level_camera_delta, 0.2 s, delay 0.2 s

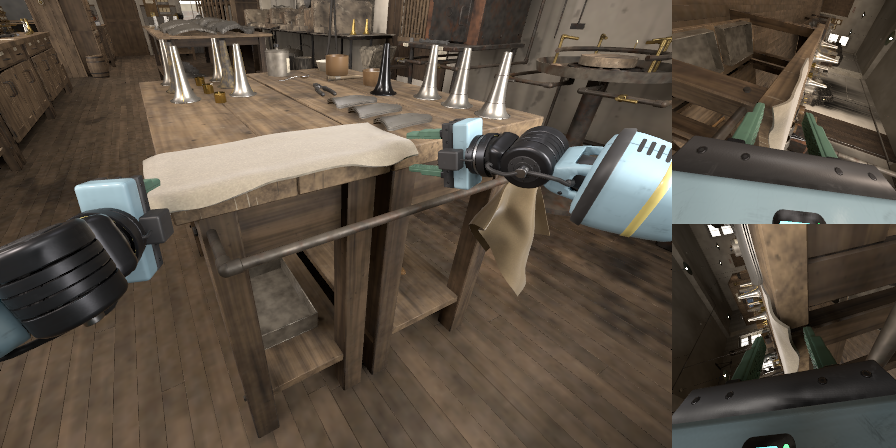R 155 224 592, -65 23 73, 17 97 -16, 54. L -252 225 383, -18 26 95, -5 -97 25, 54. Camera 1079, 0 55 83, 100 0 0

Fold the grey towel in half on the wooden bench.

R491497509500500500446 L499495511500500500446
